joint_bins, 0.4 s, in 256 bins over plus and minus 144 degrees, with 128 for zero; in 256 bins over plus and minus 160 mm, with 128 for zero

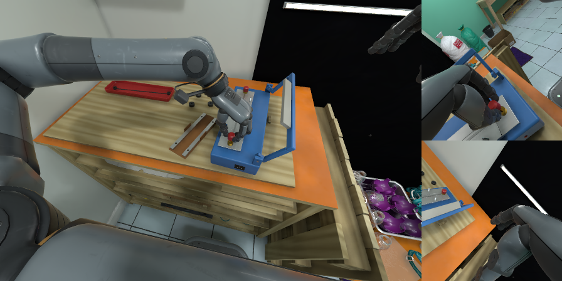R joints 46 92 -9 118 95 -84 28, 523 -304 320, 0 0 -100, 97 26 0, 96, tips 17 -13 122, 29 106 123, 6 107 125, -18 107 121. L joints 83 69 -69 128 118 -55 -31, 419 11 126, 0 0 -100, 20 98 0, 13, tips 16 -30 123, 25 -59 125, 6 -60 124, -14 -42 57. Torso joints 595. Base. Camera 123 14 482, 59 12 -80, 19 -98 0

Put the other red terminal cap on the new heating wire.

128 128 128 128 128 128 128 255 128 128 128 128 128 128 128 128 128 128 128 128 128 128 127 128 128 128 128 0 128 128 128 128 128 128 128 128 128 128 128 128 128 128 128 128
